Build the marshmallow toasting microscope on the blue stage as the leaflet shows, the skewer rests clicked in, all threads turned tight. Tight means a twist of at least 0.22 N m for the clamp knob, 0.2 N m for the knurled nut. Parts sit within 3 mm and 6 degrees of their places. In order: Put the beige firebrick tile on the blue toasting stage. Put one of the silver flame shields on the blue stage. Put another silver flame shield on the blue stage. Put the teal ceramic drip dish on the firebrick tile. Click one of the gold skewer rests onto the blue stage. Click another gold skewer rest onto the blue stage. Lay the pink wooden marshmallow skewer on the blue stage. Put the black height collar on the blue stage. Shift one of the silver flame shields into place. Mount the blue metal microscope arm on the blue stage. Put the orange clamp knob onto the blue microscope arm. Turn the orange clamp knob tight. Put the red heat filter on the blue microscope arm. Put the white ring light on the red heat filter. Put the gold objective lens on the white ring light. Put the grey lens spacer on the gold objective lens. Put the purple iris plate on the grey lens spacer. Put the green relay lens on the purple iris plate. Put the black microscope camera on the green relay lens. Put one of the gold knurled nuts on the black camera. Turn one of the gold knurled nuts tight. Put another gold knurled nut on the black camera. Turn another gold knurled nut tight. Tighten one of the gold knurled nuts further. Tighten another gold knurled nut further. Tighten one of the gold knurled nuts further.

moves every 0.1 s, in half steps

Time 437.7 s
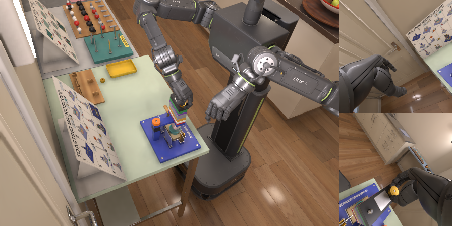C549 R528698432500600500571500429015t505526603i522551604m507556605r492533550l482533545e488642517 L547654381500600500584500554033t513492605i512430605m505463562r491466556l482467550e637636384

R501500503500548500500t517529488m497482492r500501498l500501498
R501500503500548500500
R500500504500546500500t520529487i495486494r500501499
R500500504500534500500
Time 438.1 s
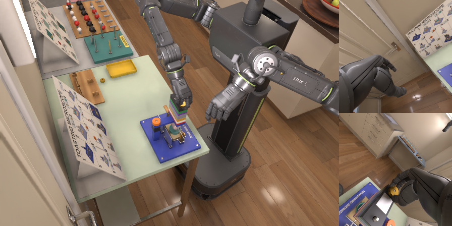C549 R528698432500600500551500414014t504527603i522552605m504554605r492534548l482534543e491633518 L547654382500600500584500554033t513492605i512430605m505463562r491466556l482468550e637636384

Rt521528487i495483493m500485493r500501499l500501499
hold
hold
R503500507500502500500t521529486i498481492m501488494r500501499
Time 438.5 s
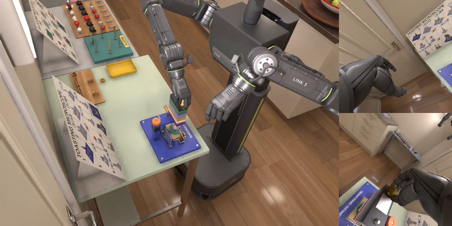C549 R527698431500600500543500410013t507526603i518554606m503549603r492535547l482535542e492630519 L547654381500600500584500554033t513492605i512430605m505463562r491466556l482467550e637636384

Rm501493496
Rt513522491i498484494m501495497
Rt504507498i497494498m499498499
Rt499499500i498500500m499500500r500499501
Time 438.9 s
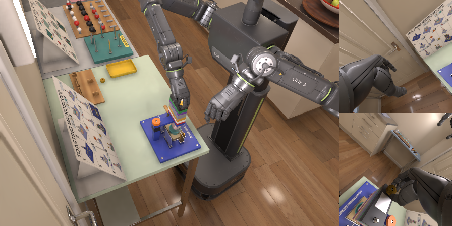C549 R526698431500600500543500410013t508527603i519556606m504549603r492536547l482535542e493630519 L546654381500600500584500554033t513492605i512430605m505463562r491466556l482468550e637636384

Rt500498500i499501500m499501500
Rt501498500i500502500m500502500
Rt502497501i500502500m500502500
Rt504493501i500505500m500506500r500500501l500500501
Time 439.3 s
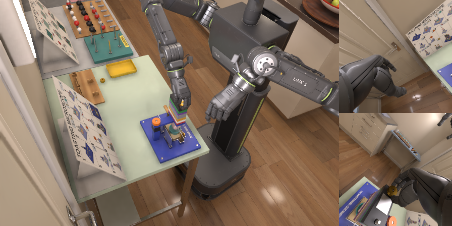C549 R527698432500600500543500410017t505526602i519558606m503552604r492535547l482535542e493630519 L547654381500600500584500554033t513492605i512430605m505463562r491466556l482468550e637636384

Rt507489502m501509501r500500503l500499503
Rt510488502i501503500m502510501r500499503l501497504
Rt512487503m502505501r500499506l500499503
Rt513488502l501498503
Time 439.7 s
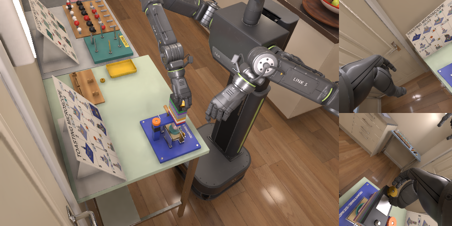C549 R528698432500600500543500410032t511517604i519562606m505562605r492534551l482533546e493630519 L547654381500600500584500554033t513492605i512430605m505463562r491466556l482467550e637636384

Rt508493501
Rr500500502l501499502
hold
Rt501499500
